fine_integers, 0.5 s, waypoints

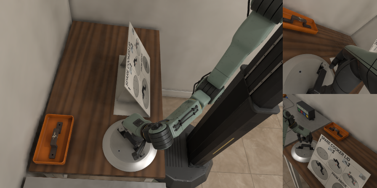R 437 212 971, -7 -7 -99, 66 -75 1, 38, tips 19 17 148, 19 96 150, 8 52 90, -13 48 80. Base. Camera 499 588 1862, -9 -55 -83, -99 -3 13
43725,21248,97101,28977,10894,-1432,3798,1941,1678,14847,1942,9552,15010,813,5221,9000,-1323,4845,7964,0,0,0

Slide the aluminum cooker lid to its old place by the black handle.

43647,21332,96988,28930,11111,-1501,6176,1960,70,14860,1946,11208,15027,811,5215,9000,-1328,4858,7937,-5,0,1
